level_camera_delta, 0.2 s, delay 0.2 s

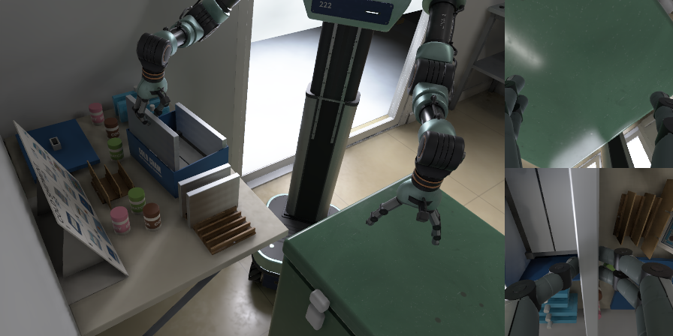R -257 729 1037, -15 98 9, -73 -5 -68, 12, tips 0 -15 145, 12 14 146, -12 14 146. L 403 719 632, 0 100 0, -96 0 27, 126, tips 0 75 145, 12 -74 147, -12 -74 147. Base. Camera 1806, 4 66 75, 100 -7 0

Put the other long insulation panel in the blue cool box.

R496557496495500505488t500521490i500483493m500482492 L500500500500500500500 B500500500
